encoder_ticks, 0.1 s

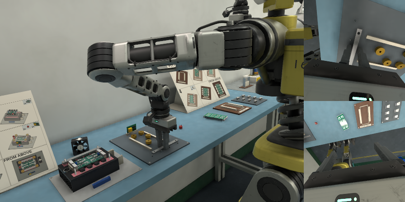R joints -6 120 33 123 -51 94 -136, 298 -286 362, 0 0 -100, 0 -100 0, 110. L joints 89 47 -122 119 72 -62 -12, 341 184 19, 0 -1 -100, 100 1 0, 21. Torso joints 431. Base. Camera -232 709 428, 73 -62 -28, -66 -75 -7
1982,3410,2429,3443,1466,3114,506,110,3055,2577,658,3399,2864,1348,1909,21,431,0,0,2048

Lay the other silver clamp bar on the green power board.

1982,3410,2429,3443,1466,3114,506,110,3056,2577,659,3400,2864,1348,1909,6,431,0,0,2048
